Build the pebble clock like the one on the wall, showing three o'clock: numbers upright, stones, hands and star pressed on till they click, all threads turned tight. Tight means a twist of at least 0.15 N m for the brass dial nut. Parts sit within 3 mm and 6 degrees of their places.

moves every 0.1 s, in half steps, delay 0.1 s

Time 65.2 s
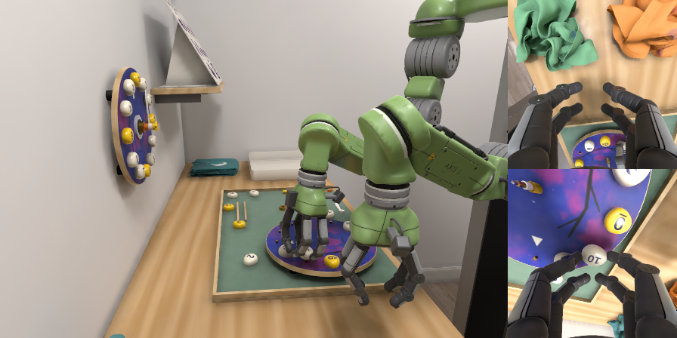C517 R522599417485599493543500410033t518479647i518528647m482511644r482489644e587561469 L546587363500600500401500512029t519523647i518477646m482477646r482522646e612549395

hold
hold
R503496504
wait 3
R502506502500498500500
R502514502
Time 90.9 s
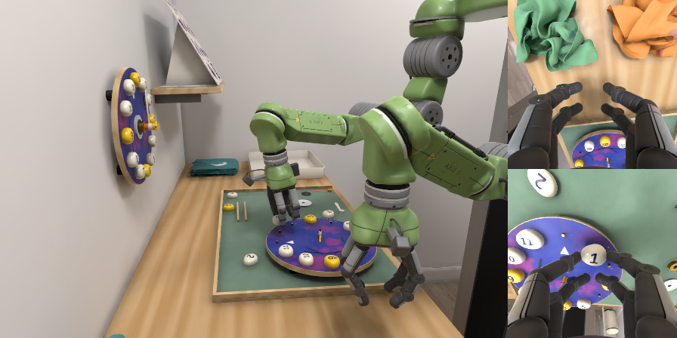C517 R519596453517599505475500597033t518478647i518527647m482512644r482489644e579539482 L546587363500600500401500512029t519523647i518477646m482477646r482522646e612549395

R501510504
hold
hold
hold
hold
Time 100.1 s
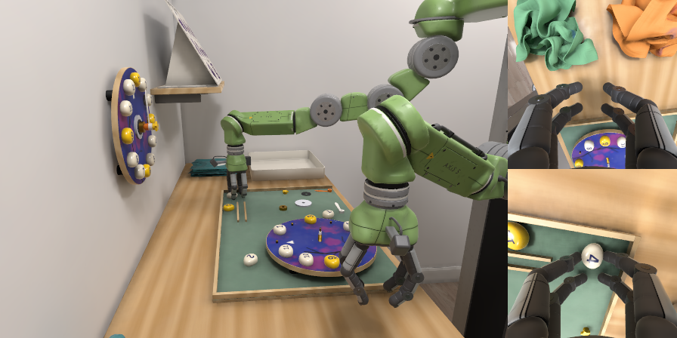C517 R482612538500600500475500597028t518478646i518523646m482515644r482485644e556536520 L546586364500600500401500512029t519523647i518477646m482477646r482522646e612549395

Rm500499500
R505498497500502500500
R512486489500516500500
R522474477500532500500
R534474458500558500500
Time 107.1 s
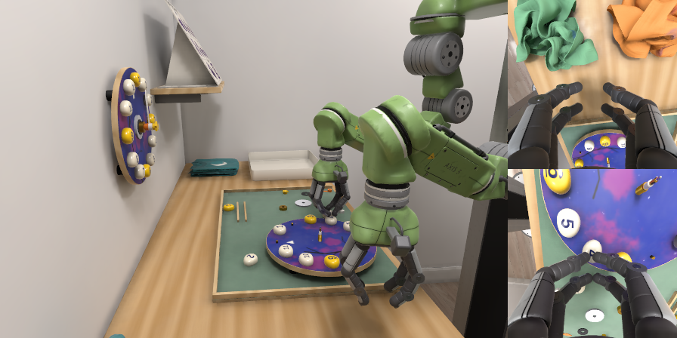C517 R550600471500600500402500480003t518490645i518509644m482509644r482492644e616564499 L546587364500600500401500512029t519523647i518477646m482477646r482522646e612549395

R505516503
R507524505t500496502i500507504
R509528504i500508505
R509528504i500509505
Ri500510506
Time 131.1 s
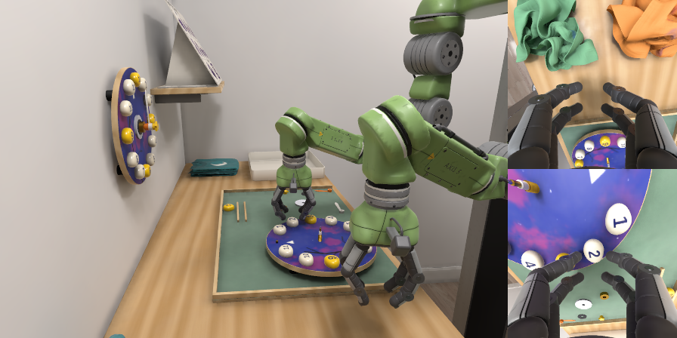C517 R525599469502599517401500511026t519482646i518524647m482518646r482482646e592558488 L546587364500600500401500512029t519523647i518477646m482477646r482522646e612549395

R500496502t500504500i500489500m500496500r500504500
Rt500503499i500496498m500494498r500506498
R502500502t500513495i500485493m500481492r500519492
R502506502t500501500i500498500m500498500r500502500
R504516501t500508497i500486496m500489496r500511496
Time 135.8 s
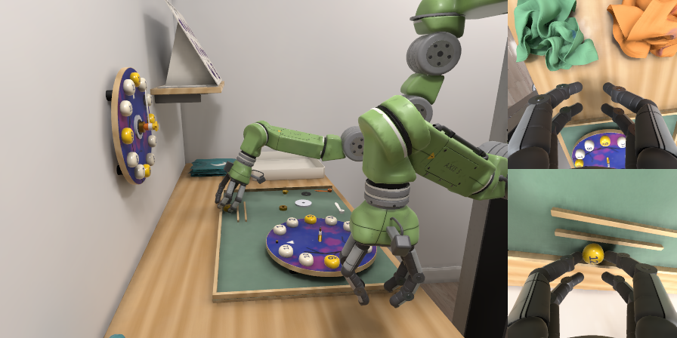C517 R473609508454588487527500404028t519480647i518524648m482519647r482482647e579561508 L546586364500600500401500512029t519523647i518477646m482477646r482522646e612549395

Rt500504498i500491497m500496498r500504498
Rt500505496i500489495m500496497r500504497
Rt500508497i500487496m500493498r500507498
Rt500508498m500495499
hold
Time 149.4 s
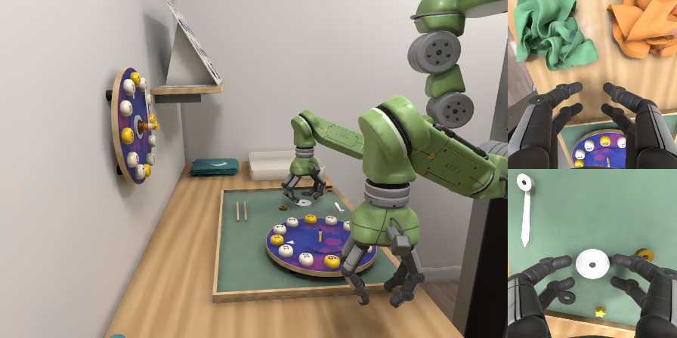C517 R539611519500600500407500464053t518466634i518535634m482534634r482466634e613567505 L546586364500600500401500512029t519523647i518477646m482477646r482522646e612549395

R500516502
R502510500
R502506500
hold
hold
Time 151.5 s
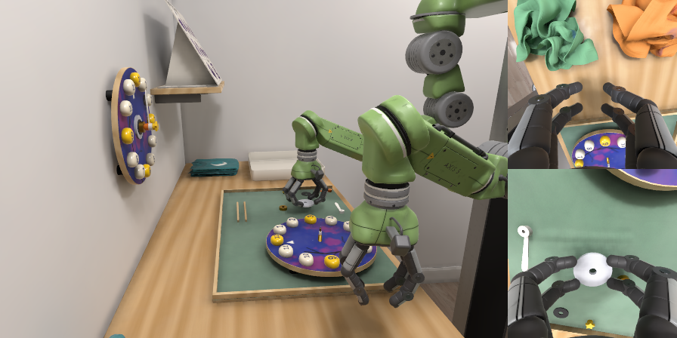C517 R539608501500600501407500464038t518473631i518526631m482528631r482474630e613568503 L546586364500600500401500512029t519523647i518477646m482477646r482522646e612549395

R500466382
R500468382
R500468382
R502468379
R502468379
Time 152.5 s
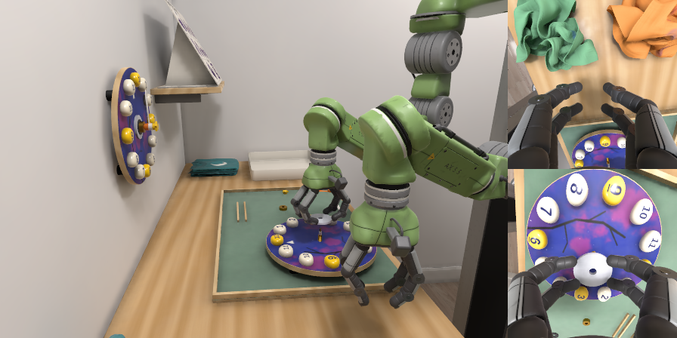C517 R539594441500600501407501464038t518473631i518526631m482528631r482474630e597559483 L546587363500600500401500512029t519523647i518477646m482477646r482522646e612549395

R502510502
R501504504
hold
R502500502
hold
hold
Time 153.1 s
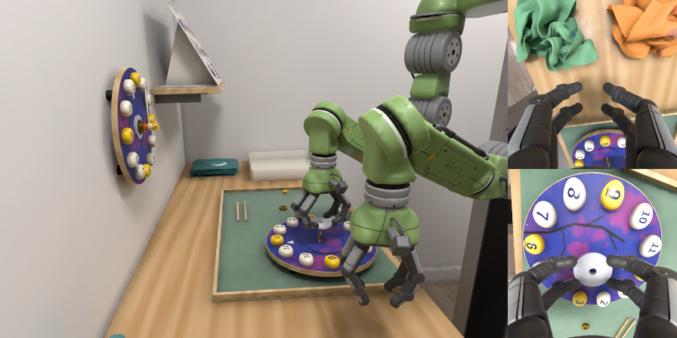C517 R539596441500600500407500464038t518473631i518526631m482528631r482474630e598561483 L546587364500600500401500512029t519523647i518477646m482477646r482522646e612549395

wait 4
R501498504
hold
hold
hold
R503514504
R503530504e505514505
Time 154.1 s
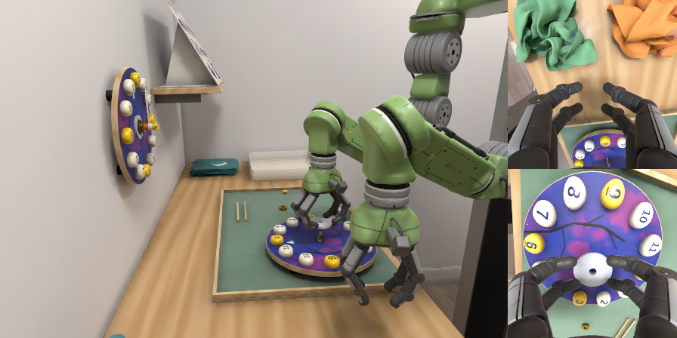C517 R539596441500600500407500464038t518473631i518526631m482528631r482474630e598561483 L546587364500600500401500512029t519523647i518477646m482477646r482522646e612549395

R501530504e505510505
R502524502e505510503
R502520502e503506505
R502514502i500487494m500487496r500511496
R502506502
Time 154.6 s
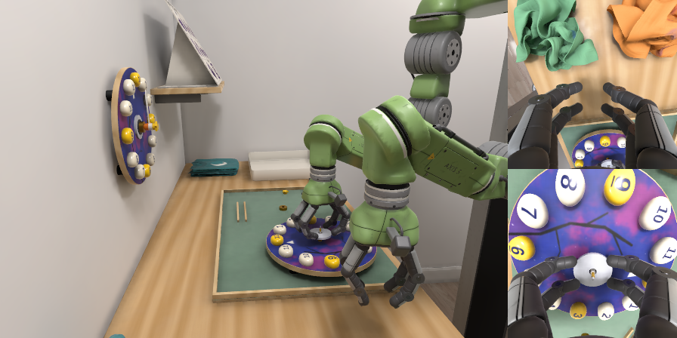C517 R539604442500600500407500464038t518473631i518526631m482528631r482474630e599564484 L546587364500600500401500512029t519523647i518477646m482477646r482522646e612549395

hold
hold
R500510502
R500520502
R502516502
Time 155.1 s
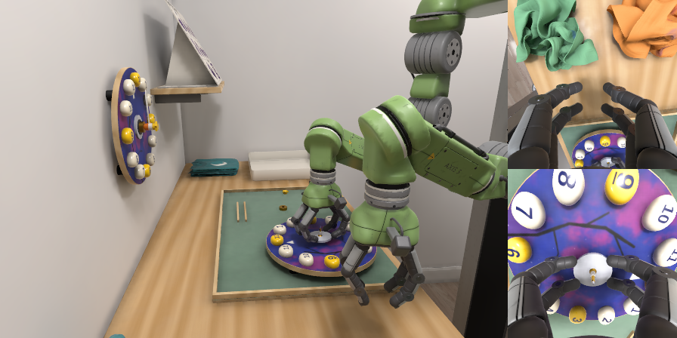C517 R539607442500600500407500464038t518473631i518526631m482528631r482474631e599565484 L546587364500600500401500512029t519523647i518477646m482477646r482522646e612549395

R502508502
hold
hold
hold
R502500502t500507497i500490495m500490497r500509496
R502496502t500502499i500497499m500496499r500503499
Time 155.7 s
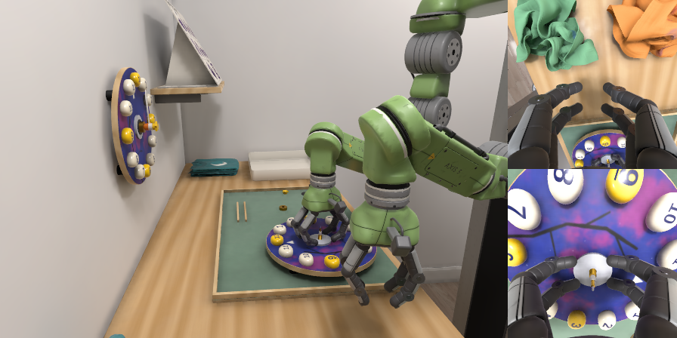C517 R539608442500600500407500464038t518473631i518526631m482528631r482474631e600566484 L546587364500600500401500512029t519523647i518477646m482477646r482522646e612549395

R502490502t500499500i500501500m500501500r500499500
R500486502t500498500
R500490502t500497500i500503500m500503500r500498500
R502496502t500495501i500506501m500505502r500494501
Rm500504501r500494501
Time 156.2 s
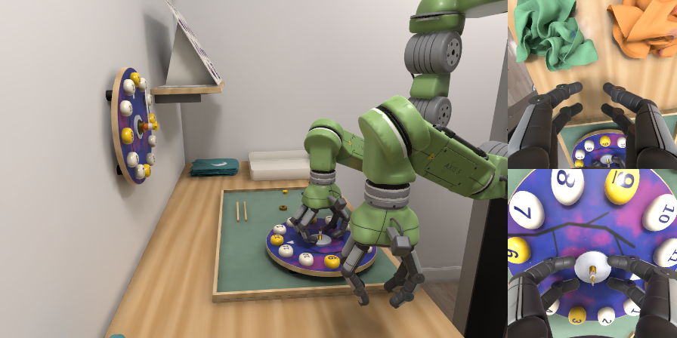C517 R539606442500600500407500464042t518470631i518528631m482530631r482473631e599565484 L546587364500600500401500512029t519523647i518477646m482477646r482522646e612549395

hold
R501496504t500502499i500496499m500498498r500503499
R502482518500502500500t500505498i500496499m500496498
R504472538500506500500t500505499i500496499m500496499
R507478572500510500500i500495500m500495500r500505500
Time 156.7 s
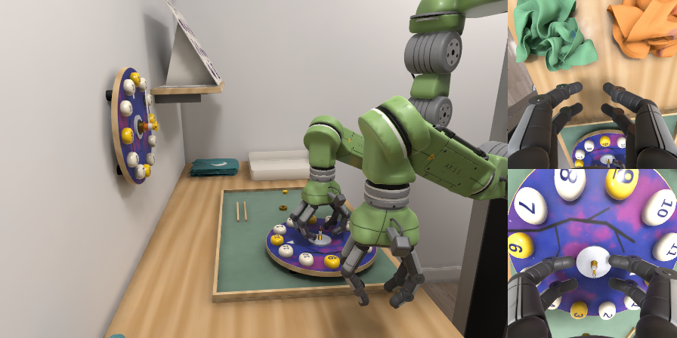C517 R539603445500600500406500466041t518471631i518528631m482530631r482471631e600564486 L546587363500600500401500512029t519523647i518477646m482477646r482522646e612549395

R509490602500514500500t500505500m500495500
R510498618500518500500t500502499i500499499m500498499r500501499
R508502621502518500500t500504499i500496498m500496498r500504498
R508504619502518500500t500499500i500499500m500499500r500501500
R508506617502518500500t500500499i500496499m500496499r500504499
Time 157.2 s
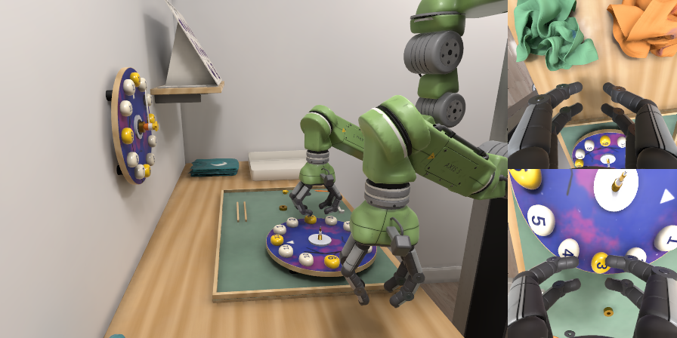C517 R541601473500600499402500479032t518476630i518524630m482525630r482476630e608565496 L546586364500600500401500512029t519523647i518477646m482477646r482522646e612549395

R508508619502516500500t500500501i500500501m500500501r500500501
R510508618502516500500t500502499i500497499m500497499r500503499
R508508619502518500500t500501501i500501501m500501501r500499501
R508508619502518500500
R508508619502518500500i500502501
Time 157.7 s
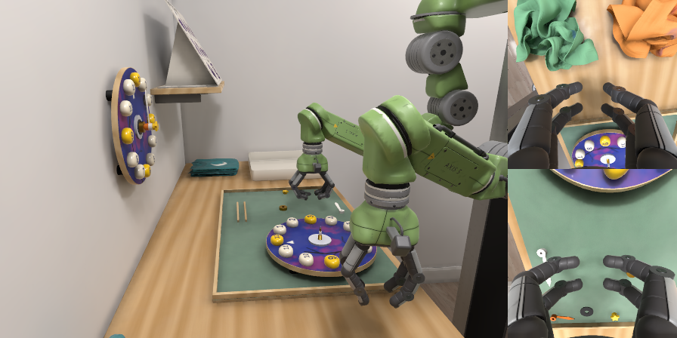C517 R543604508500600499400500497030t518476630i518523630m482523630r482477630e616566503 L546586364500600500401500512029t519523647i518477646m482477646r482522646e612549395

R508510617502518500500
R508510617504518499500
R509512613504516499500
R507512593502512500500
R506512568502510500500
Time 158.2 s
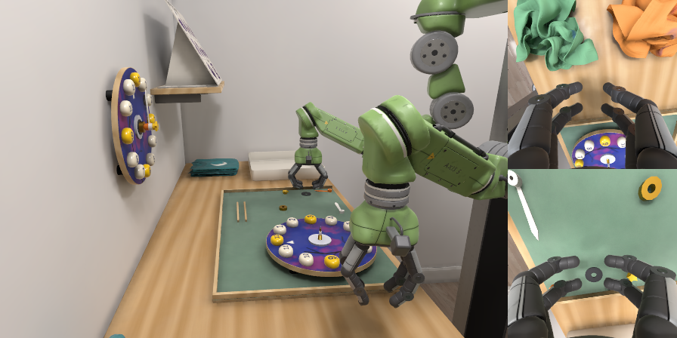C517 R545607538500600499401500512031t518476631i518524631m482524631r482477631e612567509 L546586364500600500401500512029t519523647i518477646m482477646r482522646e612549395

R503510536
R502510510
R502508502
hold
R502500500
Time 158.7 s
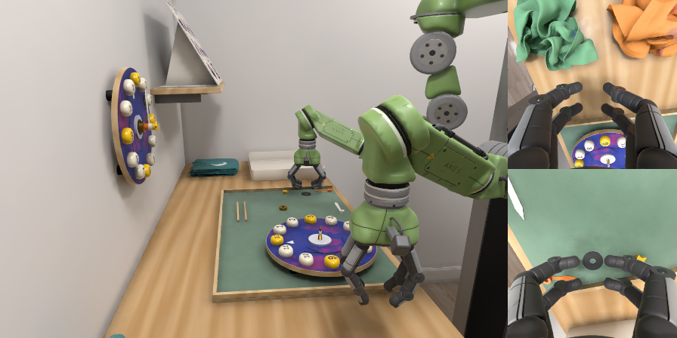C517 R545609542500600500401500515031t518476631i518524631m482524631r482477631e611568510 L546586364500600500401500512029t519523647i518477646m482477646r482522646e612549395

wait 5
R502500498
hold
hold
hold
R500514500
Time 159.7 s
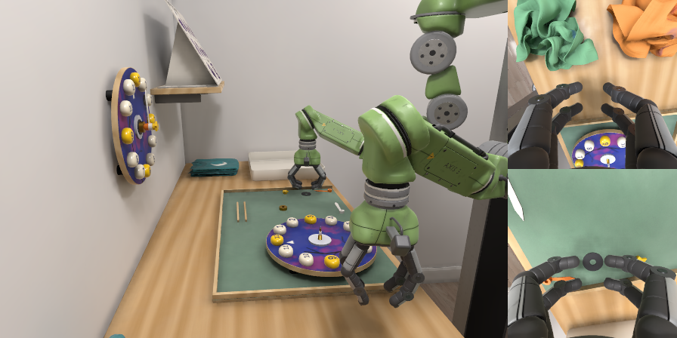C517 R545609542500600500401500515031t518476631i518524631m482524631r482477631e612568510 L546586364500600500401500512029t519523647i518477646m482477646r482522646e612549395

R500528500
R500528500
R500522500
R502514500
R502508500
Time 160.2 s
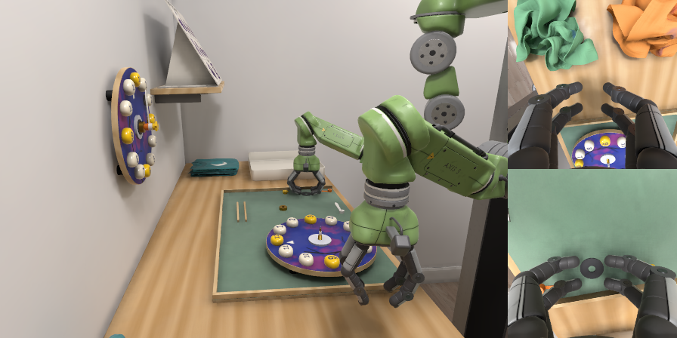C517 R545615542501600500401501515031t518476631i518524631m482524631r482477631e612570509 L546586364500600500401500512029t519523647i518477646m482477646r482522646e612549395

hold
hold
Rr500499500
hold
Rt500503500i500498500m500498500r500503500
Rt500509500i500492500m500492500r500508500
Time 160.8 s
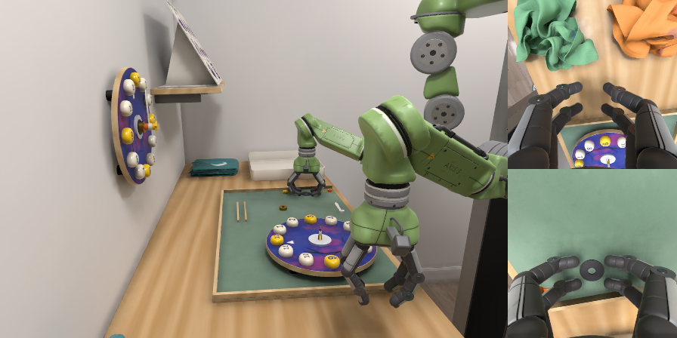C517 R545616542500600500401500515031t518476631i518523630m482524630r482477630e612571509 L546587364500600500401500512029t519523647i518477646m482477646r482522646e612549395

Rt500512500i500488500m500488500r500512500
Rt500507500i500492500m500492500r500508500
Rt500499500i500498499m500498499r500503499
Rt500500497i500495496m500495496r500505496
Rt500502497i500493495m500493495r500508495
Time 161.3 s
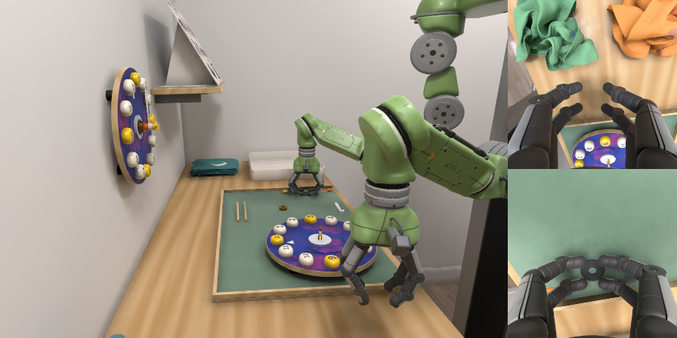C517 R545616542500600500401500515015t518485630i518516630m482515630r482485630e612571509 L546587364500600500401500512029t519523647i518477646m482477646r482522646e612549395

Rm500494497r500507496
Ri500493497
hold
hold
R503484483500498500500
R501470463500496500500
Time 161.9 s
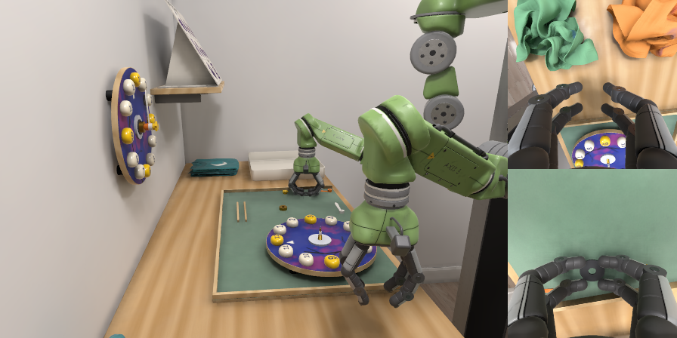C517 R545616542501600500401501515015t518484629i518515629m482515629r482485630e612571509 L546586364500600500401500512029t519523647i518477646m482477646r482522646e612549395

R496466431500490502500
R494470401500484500500
R495474387498482500500
R495474385498484500500
R493474387498484500500
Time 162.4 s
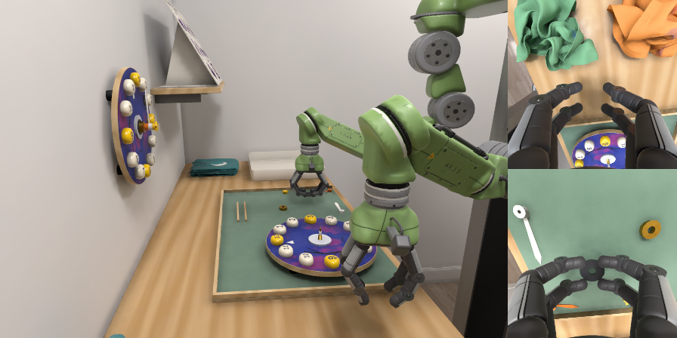C517 R543607515500600501400500501015t518484629i518515629m482515629r482485630e616569504 L546587364500600500401500512029t519523647i518477646m482477646r482522646e612549395

R493476387498482498500
R495478385498482498500
R494476383498482500500
R494476383498482500500
R494476383498482500500
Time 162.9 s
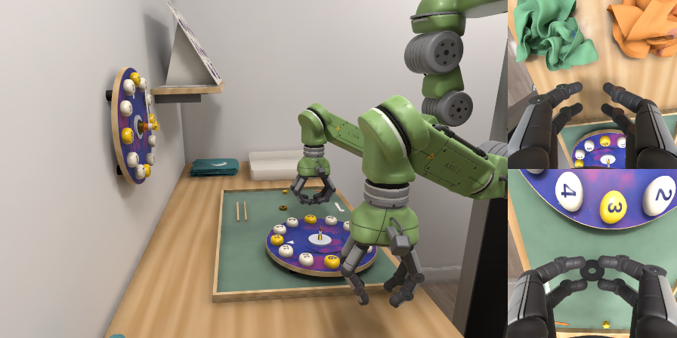C517 R541601483500600501401500484015t518484629i518515629m482515629r482485630e611565499 L546587364500600500401500512029t519523647i518477646m482477646r482522646e612549395

R493476385498484500500
R493478385498484500500
R493478385498482500500
R494480389498482500500
R496484403496486501500
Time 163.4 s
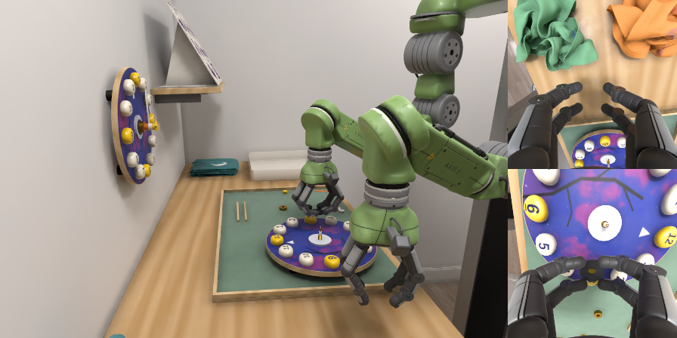C517 R539596455500600501405501470015t518484629i518515629m482515629r482485630e603561491 L546587364500600500401500512029t519523647i518477646m482477646r482522646e612549395

R497490427496490501500
R498502462498494500500
R500510490
R500510502t500503499
hold
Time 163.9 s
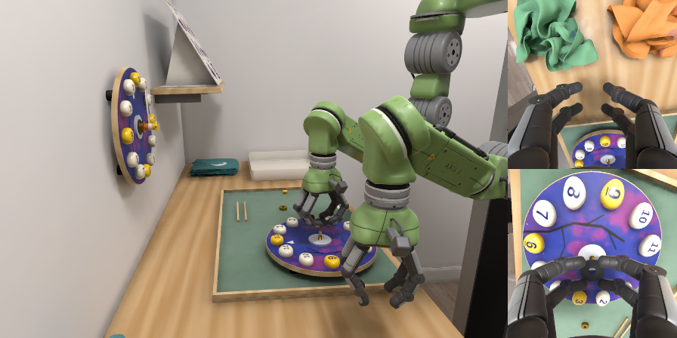C517 R539596441500600501407500464015t518484629i518515629m482515629r482485630e598561483 L546587363500600500401500512029t519523647i518477646m482477646r482522646e612549395

R502500502
hold
hold
R500500502
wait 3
R502498502
R502506502
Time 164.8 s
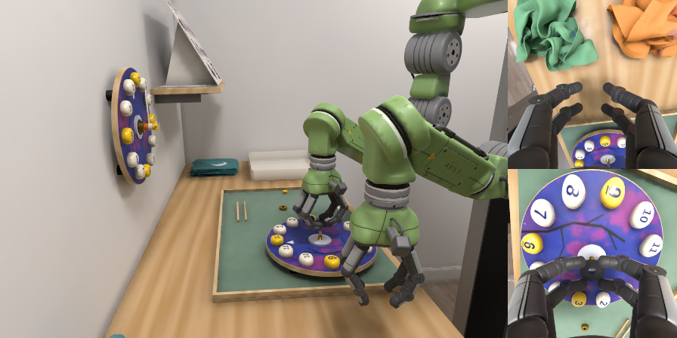C517 R539597441500600500407500464014t518484629i518515630m482515629r482485630e598562483 L546587364500600500401500512029t519523647i518477646m482477646r482522646e612549395

R502522502
R502530502
R502528502
R502522502
R503518504
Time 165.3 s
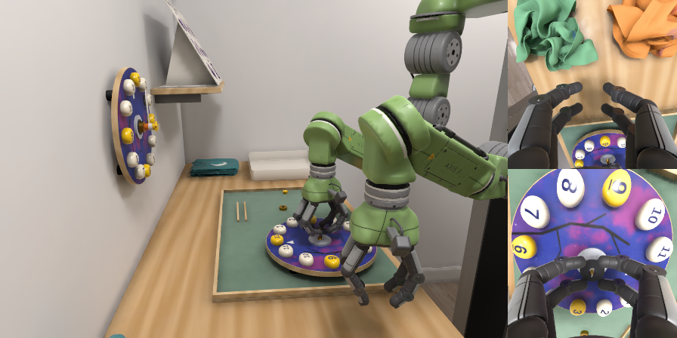C517 R539602441500600500407500464014t518484629i518515630m482515629r482485630e598565483 L546587364500600500401500512029t519523647i518477646m482477646r482522646e612549395

R500510502
hold
R502500502
hold
hold
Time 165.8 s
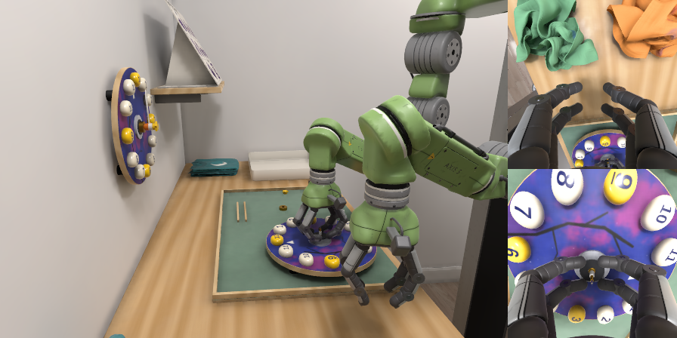C517 R539605441500600500407500464014t518484630i518515630m482514629r482485630e599567484 L546587364500600500401500512029t519523647i518477646m482477646r482522646e612549395

hold
hold
R501498504
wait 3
R502504502
R502510502
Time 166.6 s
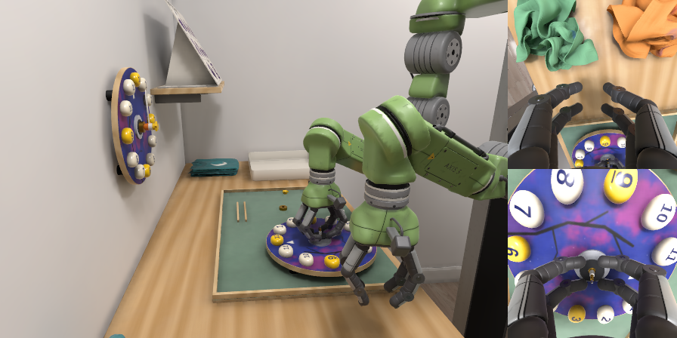C517 R539606442500600500407500464014t518484630i518515630m482514629r482485630e599567484 L546587364500600500401500512029t519523647i518477646m482477646r482522646e612549395

R502510502
R502506502
hold
hold
hold
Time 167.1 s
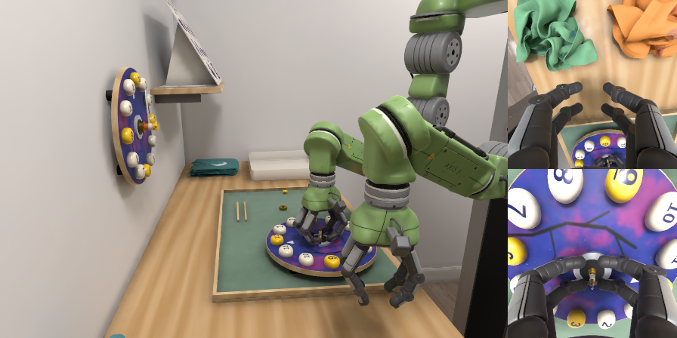C517 R539607442500600500407500464014t518484630i518515630m482514629r482485630e599568484 L546587364500600500401500512029t519523647i518477646m482477646r482522646e612549395

Rt500502499i500496498m500497499r500504498
R500494502t500500501i500499500m500499500r500501500
R500488502t500499500i500501500m500501500r500499500
R501484506500496500500t500498500i500502500m500502500r500498500
R491476528500474500500t500497500i500503500m500503500r500497500
R479470555500448500500t500494500i500507500m500507500r500493500
R469476578500424500500t500492501i500509501m500509501r500491501
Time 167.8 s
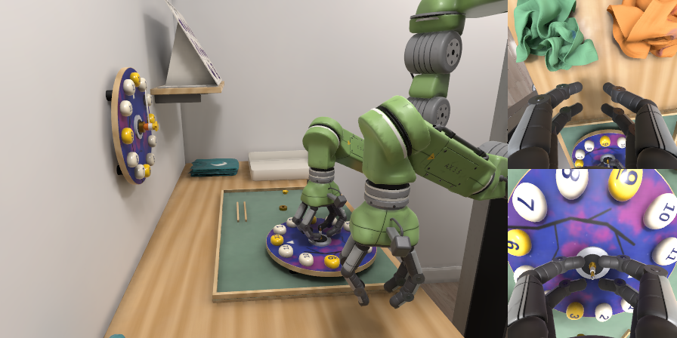C517 R538604444500600500410500456018t518482630i518517630m482516629r482483630e599566485 L546587363500600500401500512029t519523647i518477646m482477646r482522646e612549395

R465488591500410500500m500508501
R464496595500404500500
R466500593502402500500r500498500
R469502590502402500500i500501500
R473504589500402502500
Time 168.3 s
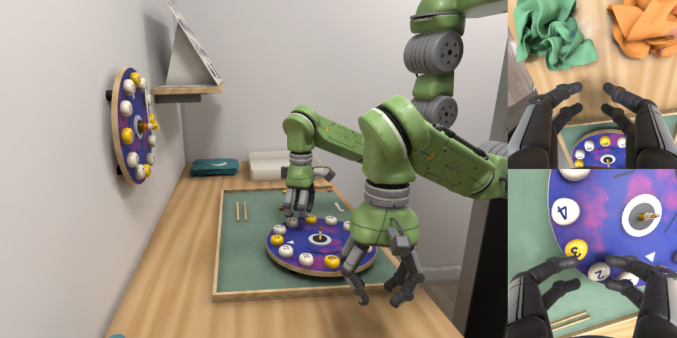C517 R528601468500600499471500404035t518474631i518525631m482525630r482474631e598561493 L546587364500600500401500512029t519523647i518477646m482477646r482522646e612549395

R476508591500402502500
R478510590502404502500
R480512592502404502500
R484516589502408500500
R489520574500424500500
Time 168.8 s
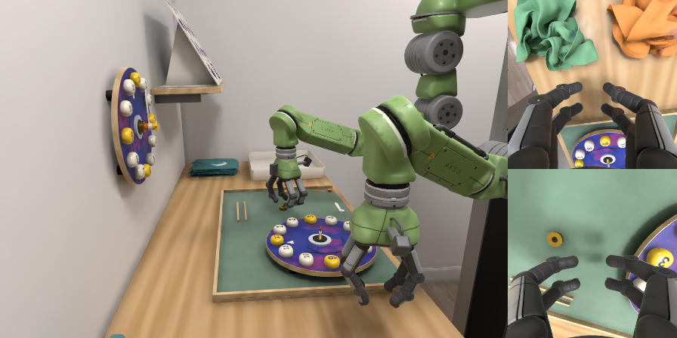C517 R521603493500600500559500419035t518474631i518526631m482525630r482474631e596557500 L546587364500600500401500512029t519523647i518477646m482477646r482522646e612549395

R493520555500444502500
R496516529502470502500
R500512508502490502500
R502508500
hold
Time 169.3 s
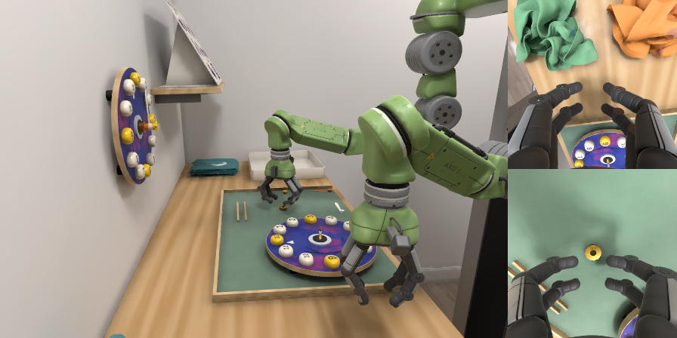C517 R519609505500600500588500452035t518474631i518526631m482525630r482474631e595557503 L546587364500600500401500512029t519523647i518477646m482477646r482522646e612549395

R502500500
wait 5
R502498500
hold
hold
R502514498
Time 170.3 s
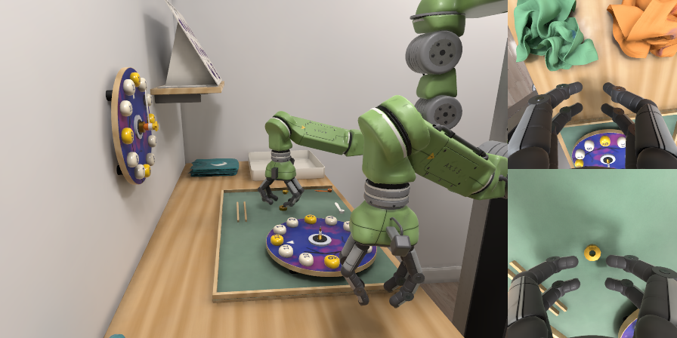C517 R519609505500600500588500452035t518474631i518526631m482525630r482474631e595557503 L546587364500600500401500512029t519523647i518477646m482477646r482522646e612549395

R502530498
R502530498
R502522500
R502514502
R502506502
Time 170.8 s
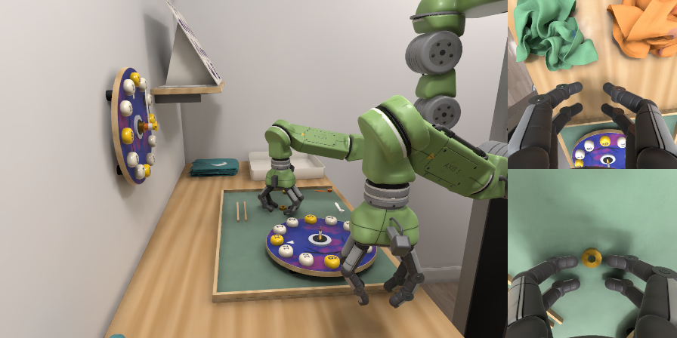C517 R519616504500600500588500452035t518474631i518526631m482525630r482474631e596559503 L546587364500600500401500512029t519523647i518477646m482477646r482522646e612549395

R502502500
hold
hold
Rt500506499i500495500m500495500r500505500
Rt500512500i500489500m500489500r500511500
Rt500501499i500498499m500498499r500502499
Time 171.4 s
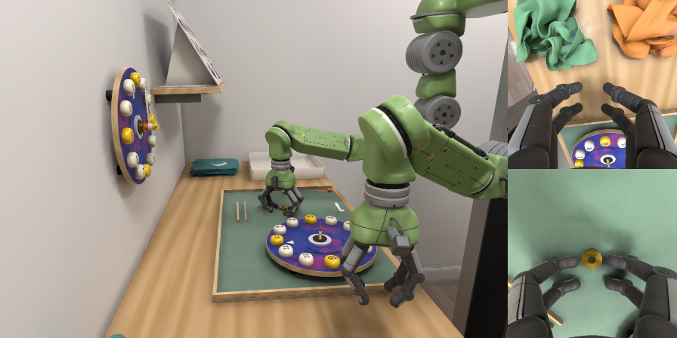C517 R519616504500600500588500452026t518480630i518522630m482521630r482478630e596560503 L546587364500600500401500512029t519523647i518477646m482477646r482522646e612549395

Rt500502499i500495498m500496498r500505498
Rt500502497i500493496m500495496r500506496
Rt500504499i500494498m500494498r500506498
hold
Rt500502500i500498500m500501502r500499502
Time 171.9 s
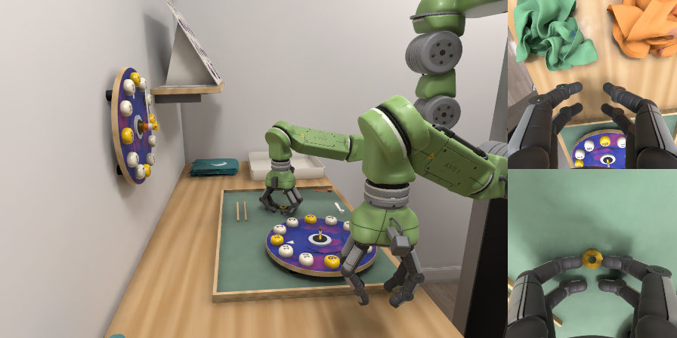C517 R519616504500600500588500452022t518481629i518519629m482515627r482485627e596560503 L546587364500600500401500512029t519523647i518477646m482477646r482522646e612549395

hold
Rt500503499i500496499m500501501r500499501
Ri500495499m500499500r500501500
R505488493500494500500
R510468480500482500500
R521456453500458500500
R535454421500430500500
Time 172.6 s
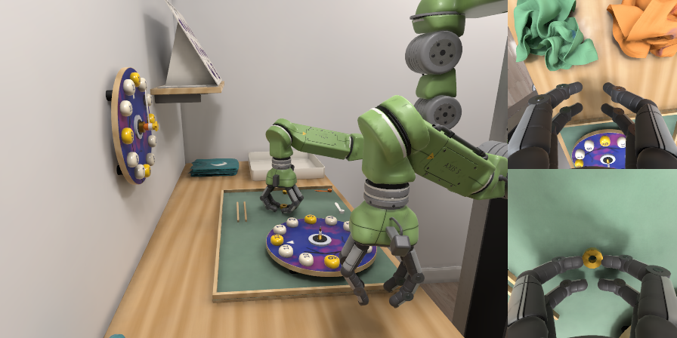C517 R520612501500600500592500462021t518482630i518519630m482515629r482485629e598558502 L546587364500600500401500512029t519523647i518477646m482477646r482522646e612549395

R541458402500414500500t500504500i500495498m500499500
R543460399500408498500t500504499i500494497m500498499r500502499
R543464401500406498500t500505498i500493497m500497499
R542468404498406498500i500491497m500497499r500503499
R542470406498406498500t500506498i500491496m500497499r500503499
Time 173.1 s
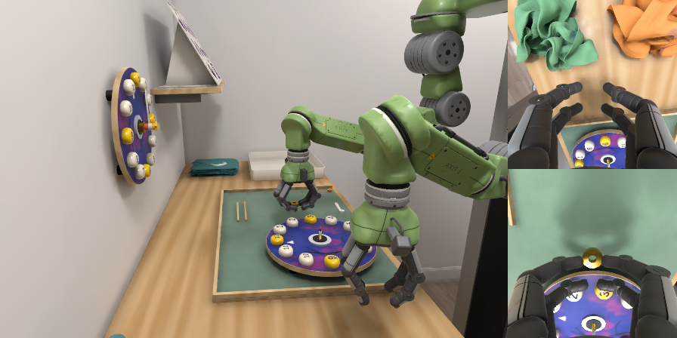C517 R530602477499600501594500534021t518482630i518519630m482513628r482486628e603553497 L546587364500600500401500512029t519523647i518477646m482477646r482522646e612549395

R540470408500408498500t500506497i500490495m500497498r500503498
R538472408500408500500m500498499
R537476411498408498500t500509496i500489495m500497499r500504499
R531484422498416498500i500489496e495492475
R524492438498432500500
